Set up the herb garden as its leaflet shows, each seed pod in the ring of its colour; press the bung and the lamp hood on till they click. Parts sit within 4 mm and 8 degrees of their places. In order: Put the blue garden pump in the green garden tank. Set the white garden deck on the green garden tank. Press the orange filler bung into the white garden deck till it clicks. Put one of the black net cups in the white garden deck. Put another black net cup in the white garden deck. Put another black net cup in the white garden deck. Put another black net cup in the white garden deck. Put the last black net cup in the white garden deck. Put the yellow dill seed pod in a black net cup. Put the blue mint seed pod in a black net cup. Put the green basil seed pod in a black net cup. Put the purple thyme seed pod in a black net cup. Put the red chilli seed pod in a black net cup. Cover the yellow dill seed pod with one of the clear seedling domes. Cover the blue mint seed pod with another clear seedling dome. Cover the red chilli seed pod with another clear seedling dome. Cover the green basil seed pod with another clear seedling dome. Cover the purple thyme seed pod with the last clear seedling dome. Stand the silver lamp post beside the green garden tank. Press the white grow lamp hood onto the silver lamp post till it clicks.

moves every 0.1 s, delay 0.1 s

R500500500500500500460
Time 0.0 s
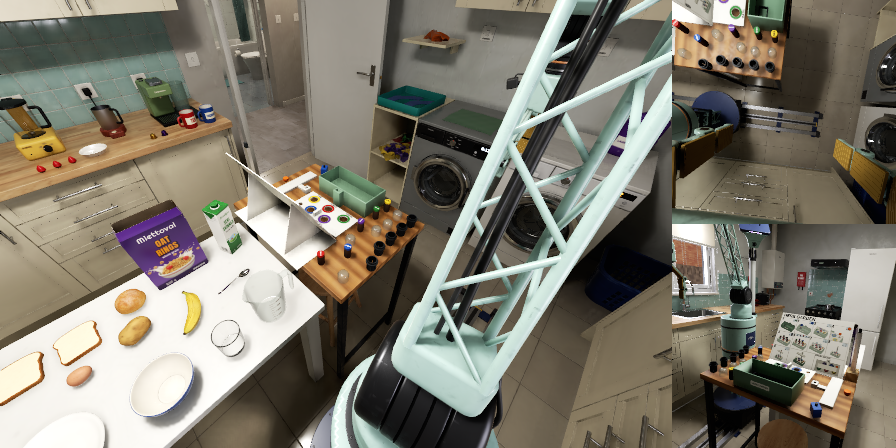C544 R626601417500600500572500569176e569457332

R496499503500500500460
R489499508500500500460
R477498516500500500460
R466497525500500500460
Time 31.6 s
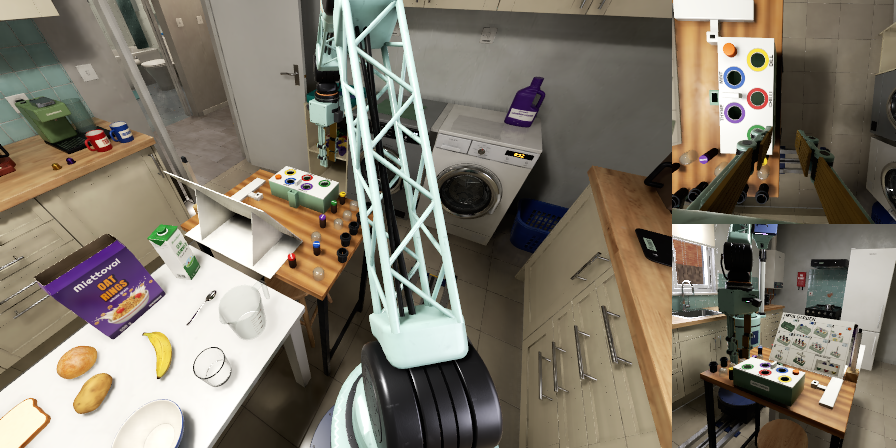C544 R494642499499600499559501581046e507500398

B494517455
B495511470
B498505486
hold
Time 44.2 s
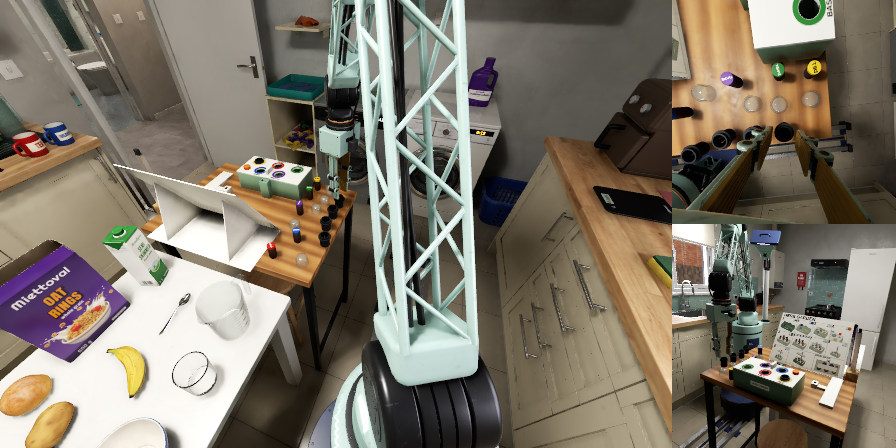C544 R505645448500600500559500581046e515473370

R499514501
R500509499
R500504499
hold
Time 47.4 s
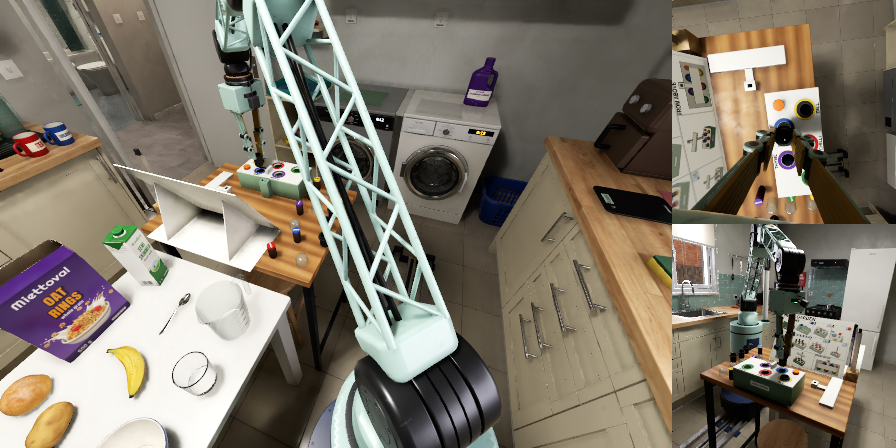C544 R424625481501600499558500581031e473497383

R501506500
R500503500
hold
hold
R500501500
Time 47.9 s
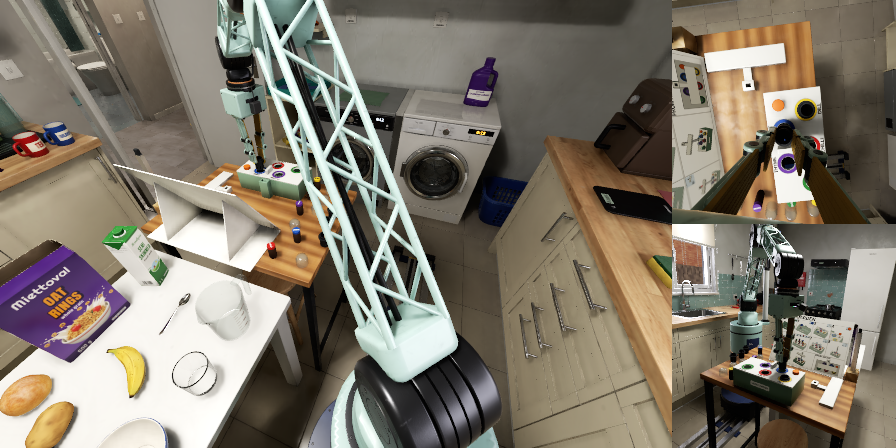C544 R425628481500600500559500581031e473497384

R500502500
R500504500
R500505500
R500506500
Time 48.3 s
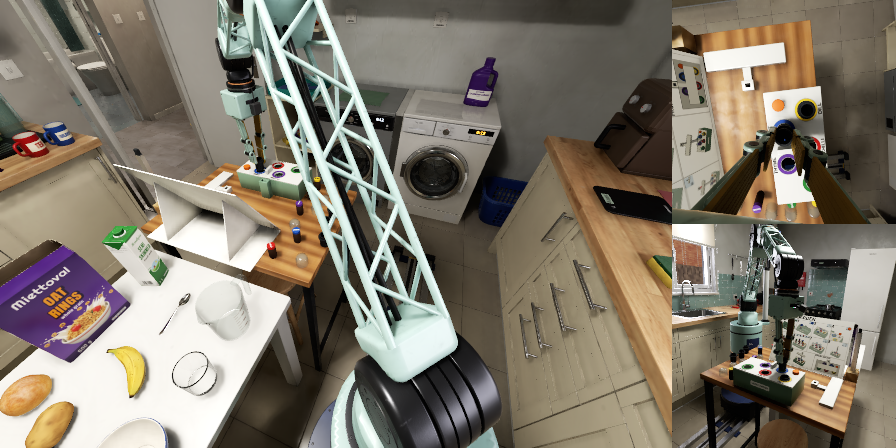C544 R425629481500600500559500581031e473498384

R500507500
R500510500
R501514500
R500516500
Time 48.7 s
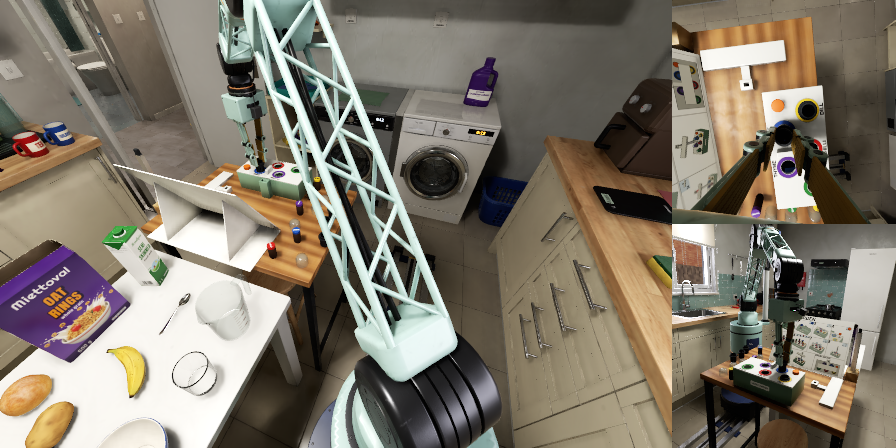C544 R425632481500600499559500581031e473499385

R500515500
R500510500
R500506500
R500503500
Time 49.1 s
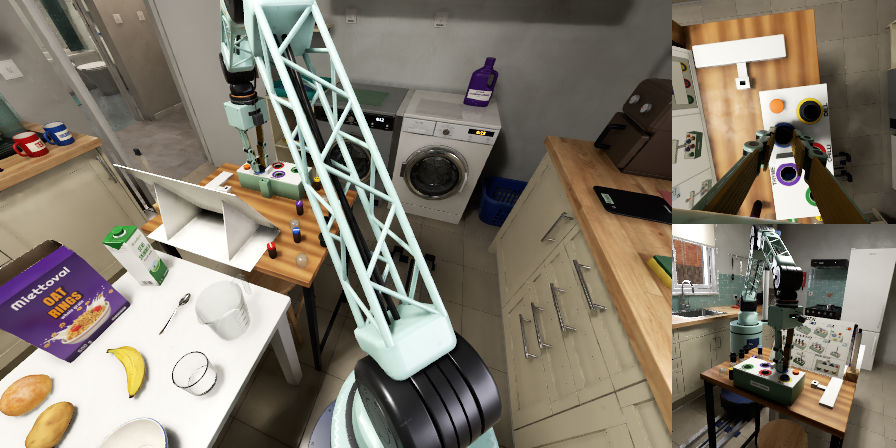C544 R425638481500600499559500581031e472501387

R500502500
hold
hold
R500500500500500500514
hold
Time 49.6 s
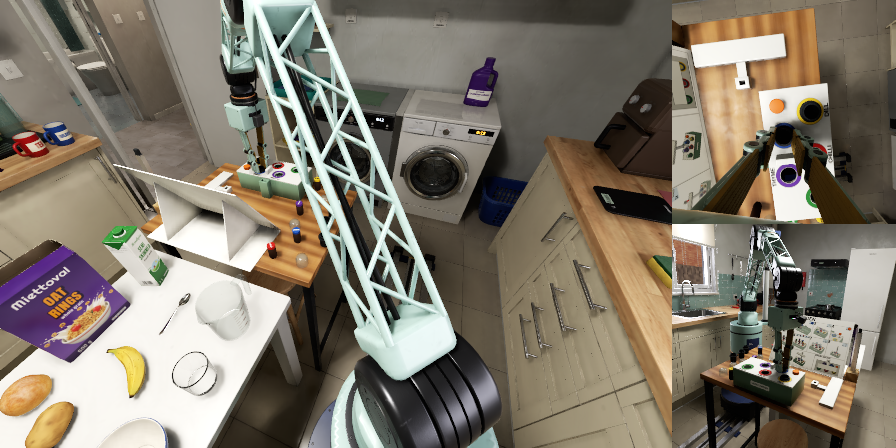C544 R425639481500600500559500581031e472501387

hold
hold
R500499500
R500492500
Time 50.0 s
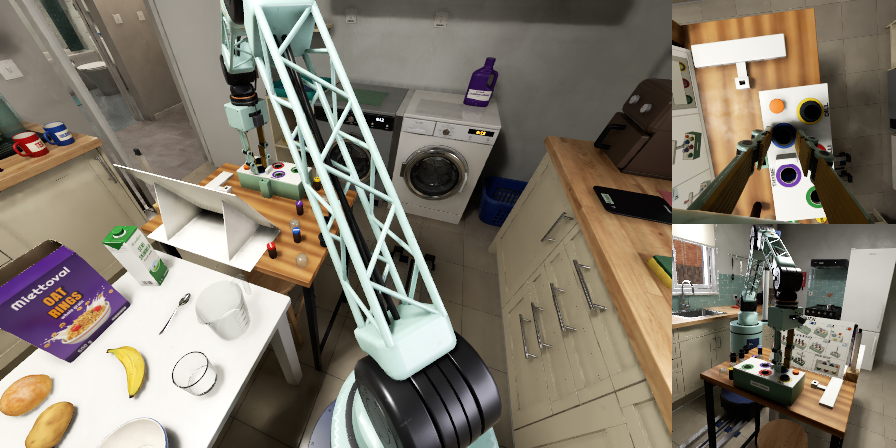C544 R425639481500600500559500581046e472501387

R500483500
R501473500
R503468498
R515473490
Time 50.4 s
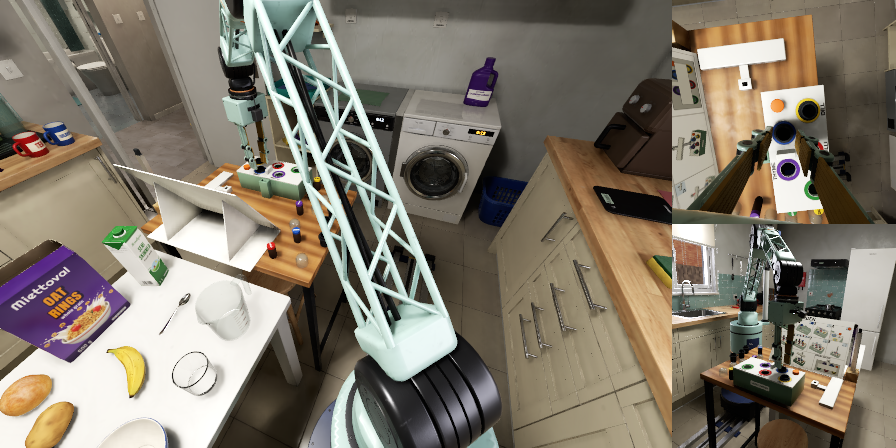C544 R425632481500600500559500581046e473498385

R528481482
R542488473
R550493467
R556498464
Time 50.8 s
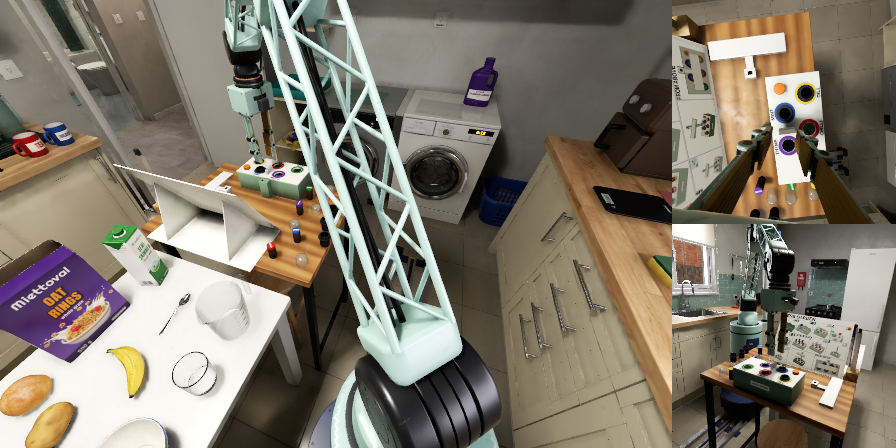C544 R436623474500600500559500581046e481487377

R556501464
R555505464
R555507464
R555510464
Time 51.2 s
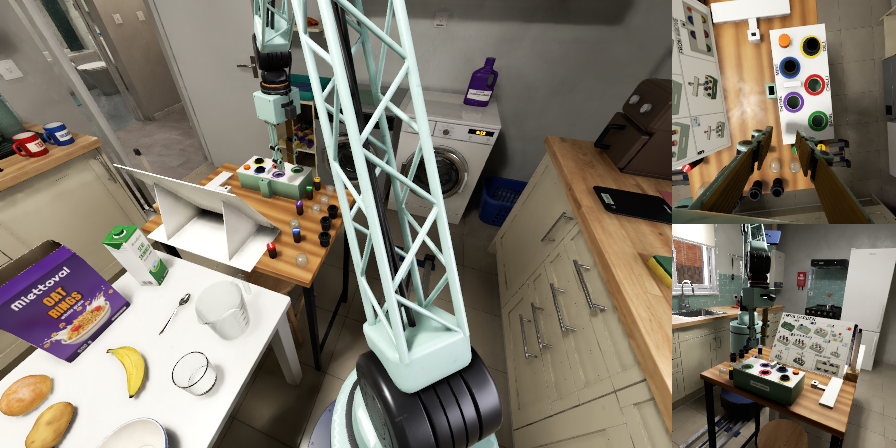C544 R459624458498600501559500581046e494473365

R555512464
R553516466
R551519468
R544523472
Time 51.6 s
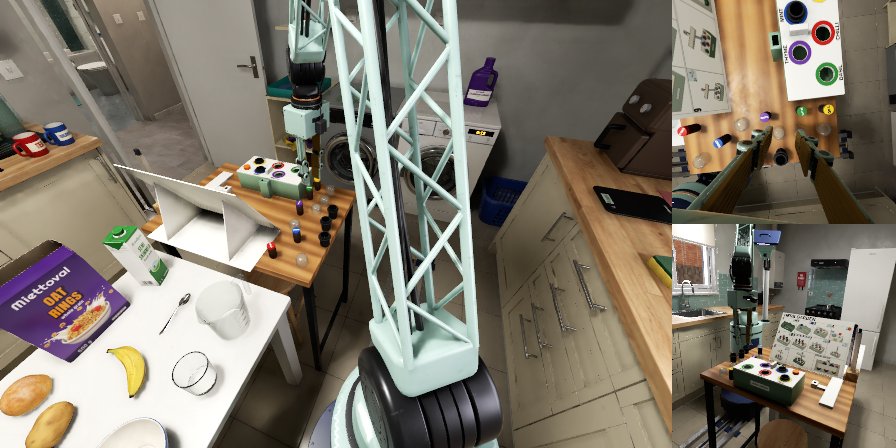C544 R482629443498600501559500581046e506465357

R535525477
R522526486
R512525492
R504520497
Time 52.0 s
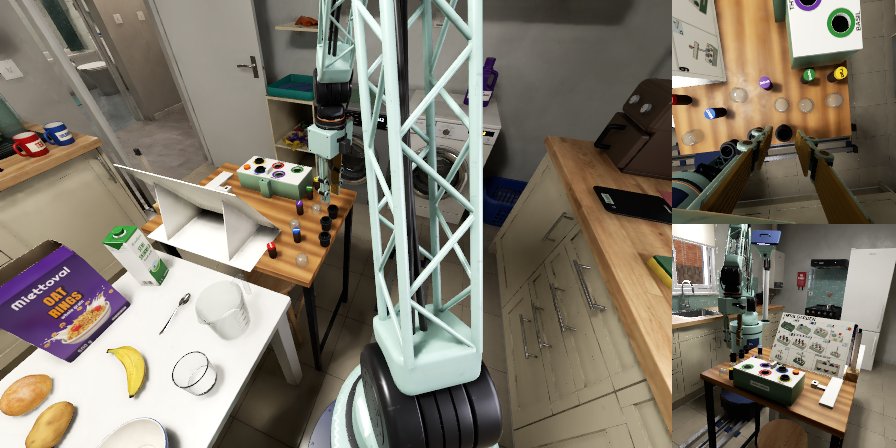C544 R497639433498600501559501581046e513465357

R501513500
hold
R500501500
hold
